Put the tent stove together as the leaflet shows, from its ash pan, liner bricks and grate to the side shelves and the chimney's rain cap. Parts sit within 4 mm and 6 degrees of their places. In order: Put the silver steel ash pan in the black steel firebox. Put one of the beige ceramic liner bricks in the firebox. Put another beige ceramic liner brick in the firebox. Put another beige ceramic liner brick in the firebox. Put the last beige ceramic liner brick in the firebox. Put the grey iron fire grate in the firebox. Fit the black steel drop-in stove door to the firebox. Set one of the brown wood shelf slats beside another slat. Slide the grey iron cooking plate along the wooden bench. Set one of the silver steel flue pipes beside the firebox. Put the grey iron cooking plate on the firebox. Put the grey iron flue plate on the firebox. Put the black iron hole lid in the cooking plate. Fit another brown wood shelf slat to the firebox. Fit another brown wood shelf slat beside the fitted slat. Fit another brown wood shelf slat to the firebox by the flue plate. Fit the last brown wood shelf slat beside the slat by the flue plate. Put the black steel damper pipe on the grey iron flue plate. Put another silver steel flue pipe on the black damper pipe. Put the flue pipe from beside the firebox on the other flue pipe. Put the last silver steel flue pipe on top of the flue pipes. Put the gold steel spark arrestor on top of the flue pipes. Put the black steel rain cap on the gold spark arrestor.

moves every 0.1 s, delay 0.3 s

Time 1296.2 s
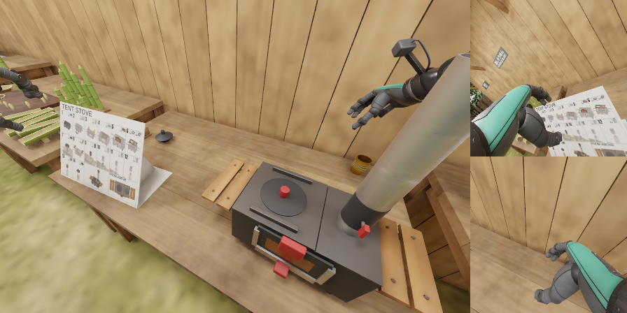C541 R590561368459589519542500591070t515504624i524589626m506589625r490540566l478540559e618530254 L386541335498588547504547412066t515494624i524413625m506413625r490460566l478461560e368533211 E497526

R544540515506517507500
R543539516507516506500
R542541515507516506500
R539540515507515506500
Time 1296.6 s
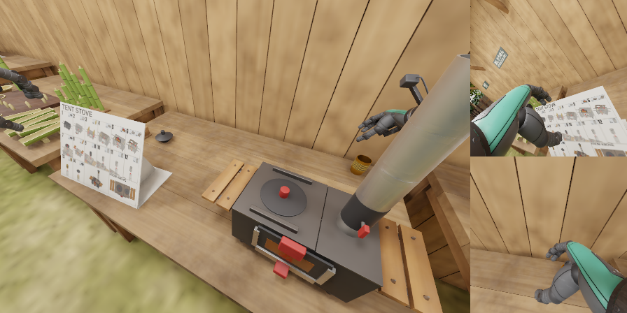C540 R608577375455582535562501578070t515504624i524589626m506589625r490540566l478540559e619534253 L386541335498588547504547412066t515494624i524413625m506413625r490460566l478461560e368533212 E497526

R533539512506514505500
R527536510505512503500
R519532507504509502500
R512528505503506502500e491510514
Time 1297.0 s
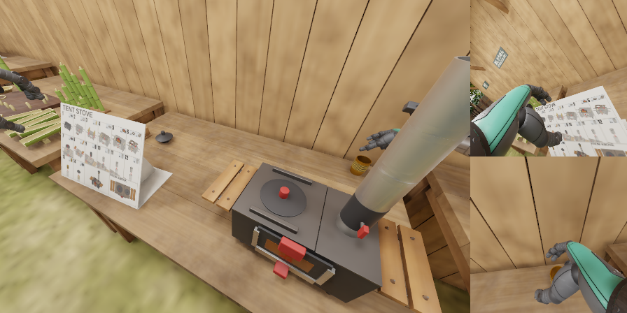C540 R625594381457575551577500564070t515504624i524589626m506589625r490540566l478540559e616539258 L386541335498588547504547412066t515494624i524413625m506413625r490460566l478461560e368533212 E497526

R505517503502504501500
hold
hold
hold
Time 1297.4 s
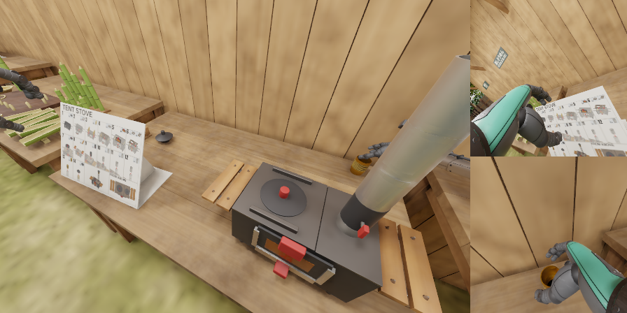C541 R632606384461571559584500555070t515504624i524589626m506589625r490540566l478540559e613544263 L386541335498588547504547412066t515494624i524413625m506413625r490460566l478461560e368532211 E497526

R504510504
R506520507499500500500
R504528506
R502527503
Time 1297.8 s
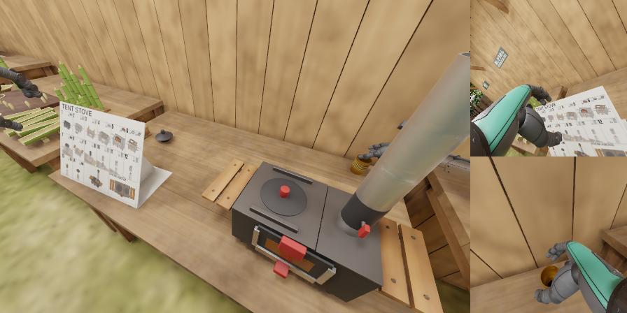C541 R632606384462570560584500554070t515504624i524589626m506589625r490540566l478540559e612544264 L386540335498588547504547412066t515494624i524413625m506413625r490460566l478461560e368533212 E497526

R501522501
R501515500
R501508500
R500503500
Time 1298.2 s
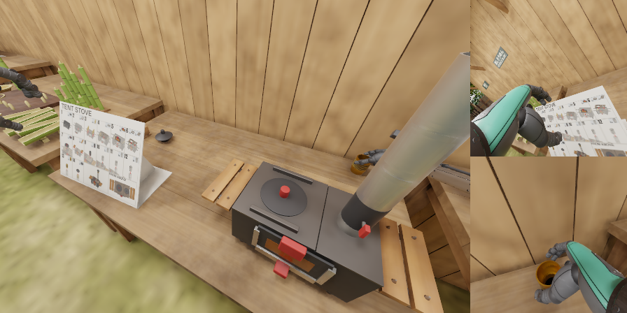C541 R634617386462571559584500554070t515504624i524589626m506589625r490540566l478540559e607551269 L386541335498588547504547412066t515494624i524413625m506413625r490460566l478461560e368533211 E497526

hold
hold
Rt500503500i500498500m500497500
Rt500505500i500496500m500495500
